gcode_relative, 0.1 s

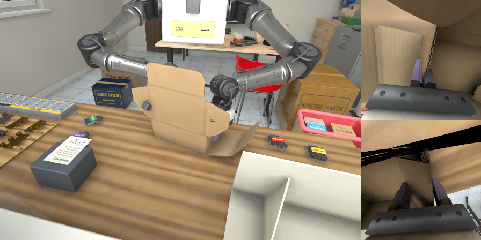R 476 -48 47, 0 -1 -100, -35 -94 1, 50. L 549 132 37, 24 -9 -97, -35 -94 0, 3. Base. Camera 1151 102 480, -83 -12 -54, -15 99 1

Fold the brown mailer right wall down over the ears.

T1 G91 G1 X0.0 Y0.0 Z0.0 A0.0 B0.0 C0.0 S49.6
T2 G91 G1 X0.0 Y0.0 Z0.0 A0.0 B0.0 C0.0 S0.0
